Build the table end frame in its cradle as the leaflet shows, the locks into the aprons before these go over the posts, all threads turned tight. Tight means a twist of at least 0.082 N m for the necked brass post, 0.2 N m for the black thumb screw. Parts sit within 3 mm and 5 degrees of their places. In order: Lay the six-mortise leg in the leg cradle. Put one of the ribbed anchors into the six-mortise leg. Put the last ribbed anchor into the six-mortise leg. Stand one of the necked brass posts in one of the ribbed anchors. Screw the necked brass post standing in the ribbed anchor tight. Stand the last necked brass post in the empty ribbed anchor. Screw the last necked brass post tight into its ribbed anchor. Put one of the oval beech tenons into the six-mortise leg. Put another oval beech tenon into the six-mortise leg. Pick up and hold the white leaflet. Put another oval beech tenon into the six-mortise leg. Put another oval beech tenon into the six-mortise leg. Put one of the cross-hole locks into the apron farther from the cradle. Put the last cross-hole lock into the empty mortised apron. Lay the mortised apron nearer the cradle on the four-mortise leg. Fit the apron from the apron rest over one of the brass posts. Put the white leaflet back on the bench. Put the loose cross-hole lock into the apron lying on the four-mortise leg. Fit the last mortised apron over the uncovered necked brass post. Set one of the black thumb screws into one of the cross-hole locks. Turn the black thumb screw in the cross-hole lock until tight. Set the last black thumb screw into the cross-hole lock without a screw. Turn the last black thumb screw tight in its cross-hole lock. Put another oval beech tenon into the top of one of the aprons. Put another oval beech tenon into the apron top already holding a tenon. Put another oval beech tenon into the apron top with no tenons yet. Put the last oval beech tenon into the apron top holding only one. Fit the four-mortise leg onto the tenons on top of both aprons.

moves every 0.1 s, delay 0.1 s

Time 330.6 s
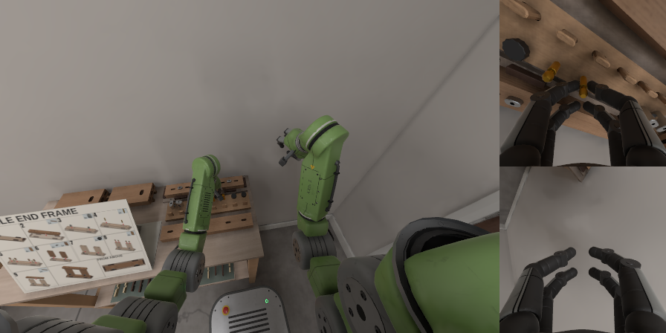C548 R537600367493571570427448545018t518483646i518517646m482517647r482483647e545622285 L456667355487598516423501436009t518513647i518488647m482490647r482507646e456633273

Lt500496499i500506498m500504498r500496498
Lt500491497i500514495m500511494r500489494
Lt500486494i500520491m500517490r500482490
Lt500486494i500520491m500518490r500482490
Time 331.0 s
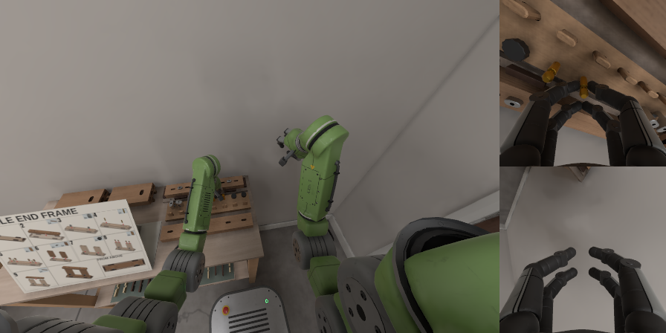C548 R537600367493571570427448545018t518483646i518517646m482517647r482483647e545622285 L456667355487598516423500436008t518513646i518489646m482493646r482505646e456633273

hold
L500496499t500488495i500516493m500514493r500485492
L500493499t500492497i500510496m500509496r500491496
L500489499t500494498i500508497m500507497r500493497
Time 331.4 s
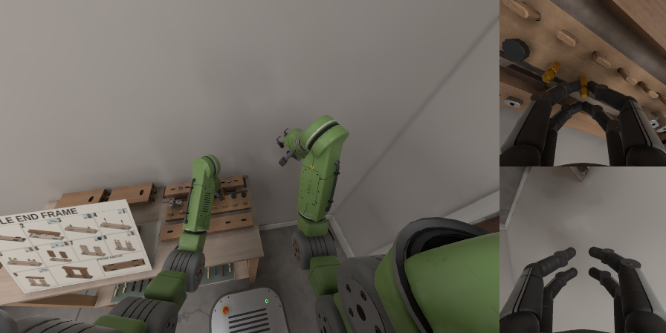C548 R537600367493571570427448545018t518483646i518517646m482517647r482483647e545622285 L456667355487598516423501436006t518512646i518490646m482494645r482505646e456633273

L497485499500498500500
L486479502502491499500
L473475507503482498500
L461476517501474498500
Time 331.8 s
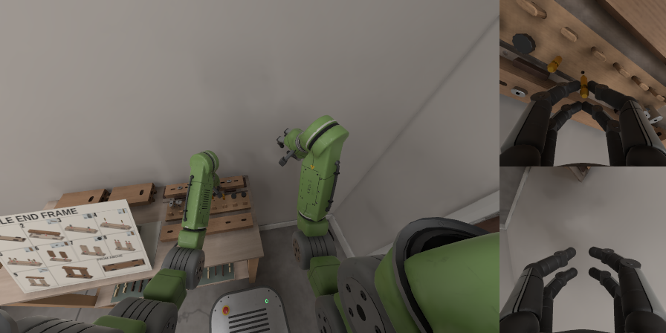C548 R537600367493571570427448545018t518483646i518517646m482517647r482483647e545622285 L454661356487598517426502432007t518513647i518490646m482493646r482505646e455631275

L453480526499469499500
L447485525499471503500
L445488516501475507500t500492497i500511496m500509496r500491496
L446493502505474508500t500490496i500513495m500511495r500489495
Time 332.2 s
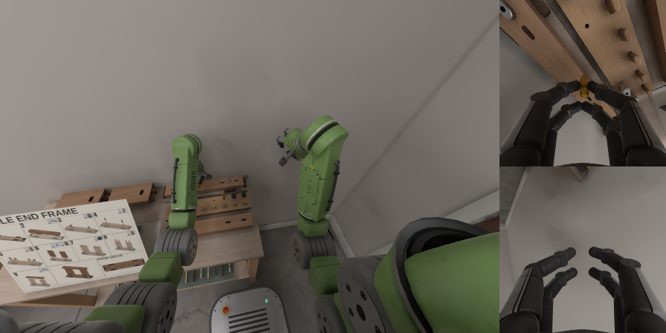C548 R537600367493571570427448545018t518483646i518517646m482517647r482483647e546622285 L436653364482598511458502409007t518513647i518490646m482493646r482505646e450623287

L449497492507470506500t500489495i500515493m500513493r500487493
L461500491503465500500t500488494i500517492m500515492r500485492
L475500496499464495500t500489495i500515493m500513494r500487493
L488504500497472493500t500491497i500513495m500511496r500489495
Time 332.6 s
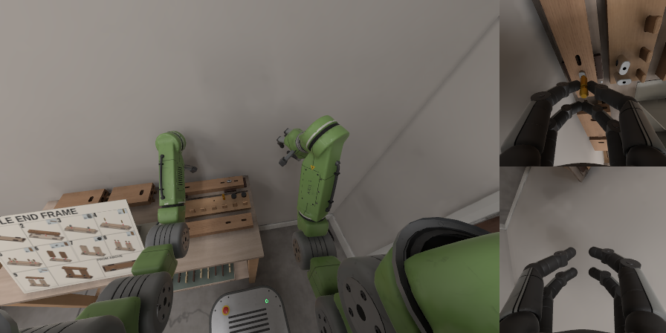C548 R537600367493571570427448545018t518483646i518517646m482517647r482483647e546622285 L415651364472596505499505400006t518512646i518490646m482494645r482505646e443622290

L495507501497483495500t500490496i500515493m500513494r500487494
L499505500498492497500t500488495i500517492m500515493r500485493
Lt500492497i500511496m500509496r500491496
L501498497t500494498i500509497m500507497r500493497
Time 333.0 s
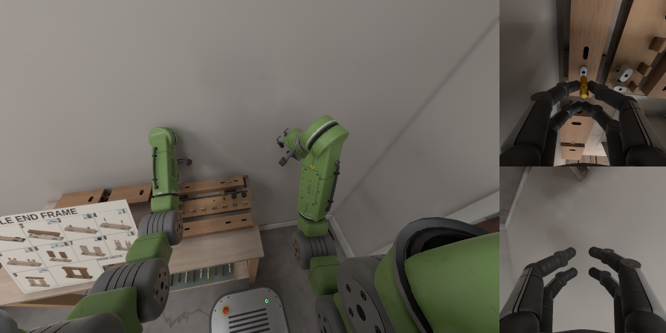C549 R537600367493571570427448545018t518483646i518517646m482517647r482483647e546622284 L412654363480598494528500404006t518512647i518490646m482494646r482505646e440616295

hold
Lt500494497i500509496
L500502500501500498500
L499504500502501497500
